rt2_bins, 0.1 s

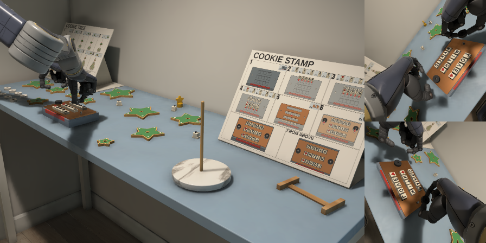R 449 -138 74, -1 0 -100, 83 56 0, 11, tips 18 28 107, 18 64 108, 6 45 63, -10 43 56, -22 42 51. L 448 40 87, 0 0 -100, -93 38 0, 21, tips 17 -22 107, 17 -72 108, 6 -44 72, -10 -40 63, -21 -39 57. Base. Camera -175 -1306 473, 64 68 -34, 73 -69 0

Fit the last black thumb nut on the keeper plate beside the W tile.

0 128 128 122 128 127 127 255 128 128 128 128 128 128 128 128 128 128 128 128 128 128 128 128 138 129 128 128 157 198 128 128 128 128 128 128 128 128 128 128 128 128 128 128 128 128 128 128
